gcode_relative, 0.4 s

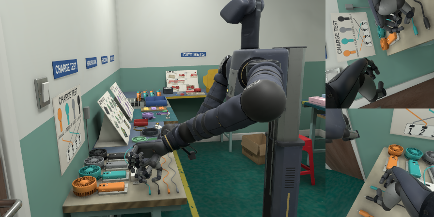R 469 190 30, -11 52 -85, 99 9 -7, 6, tips 17 32 106, 18 63 108, 6 43 75, -10 40 66, -21 39 59. L 506 337 142, 56 60 -58, -73 68 0, 12, tips 17 -28 106, 18 -66 107, 6 -44 74, -10 -40 66, -21 -39 59. Base. Camera 397 1113 521, 1 -98 -21, -100 -1 -3

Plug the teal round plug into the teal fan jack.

T1 G91 G1 X0.1 Y17.1 Z-23.6 A-0.4 B3.5 C0.0 S6.5
